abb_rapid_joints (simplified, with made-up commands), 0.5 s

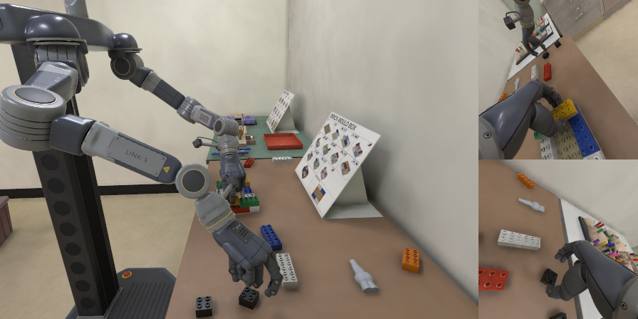R joints 67 72 -111 60 56 -32 44, 558 -508 50, 0 0 -100, 90 -44 0, 59, tips 15 10 124, 24 84 126, 6 84 125, -10 40 66, -21 39 60. L joints -2 53 -71 55 71 -49 -36, 491 -149 59, 1 -1 -100, -17 99 -2, 27, tips 15 -25 124, 23 -67 125, 6 -67 125, -10 -43 56, -22 -42 51. Torso joints 637. Base. Camera 553 -962 465, -3 95 -32, 100 2 -3
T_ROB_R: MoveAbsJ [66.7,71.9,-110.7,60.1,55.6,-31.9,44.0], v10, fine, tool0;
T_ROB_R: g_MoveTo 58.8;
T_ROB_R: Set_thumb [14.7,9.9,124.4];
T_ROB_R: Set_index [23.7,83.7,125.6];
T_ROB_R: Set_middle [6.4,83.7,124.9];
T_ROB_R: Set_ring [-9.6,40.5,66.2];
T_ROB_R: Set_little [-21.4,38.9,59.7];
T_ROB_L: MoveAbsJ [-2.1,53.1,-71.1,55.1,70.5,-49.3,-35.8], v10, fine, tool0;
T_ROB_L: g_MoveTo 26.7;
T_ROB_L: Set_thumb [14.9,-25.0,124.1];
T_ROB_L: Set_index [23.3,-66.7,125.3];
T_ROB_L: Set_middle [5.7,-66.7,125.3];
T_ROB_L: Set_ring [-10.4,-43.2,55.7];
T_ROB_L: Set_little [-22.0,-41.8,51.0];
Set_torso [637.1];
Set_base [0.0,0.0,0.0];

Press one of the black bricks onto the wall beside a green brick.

T_ROB_R: MoveAbsJ [66.6,71.9,-110.7,59.8,55.8,-31.9,43.9], v10, fine, tool0;
T_ROB_R: g_MoveTo 59.1;
T_ROB_R: Set_thumb [14.8,10.0,124.5];
T_ROB_R: Set_index [23.7,83.9,125.6];
T_ROB_R: Set_middle [6.4,83.7,124.8];
T_ROB_R: Set_ring [-9.6,40.5,66.4];
T_ROB_R: Set_little [-21.6,38.9,59.4];
T_ROB_L: MoveAbsJ [-3.2,52.3,-70.4,52.3,71.5,-48.0,-38.5], v30, fine, tool0;
T_ROB_L: g_MoveTo 11.4;
T_ROB_L: Set_thumb [15.7,-39.9,120.1];
T_ROB_L: Set_index [22.4,-58.3,123.1];
T_ROB_L: Set_middle [5.5,-59.5,122.9];
T_ROB_L: Set_ring [-10.6,-43.5,55.4];
T_ROB_L: Set_little [-21.4,-41.0,51.3];
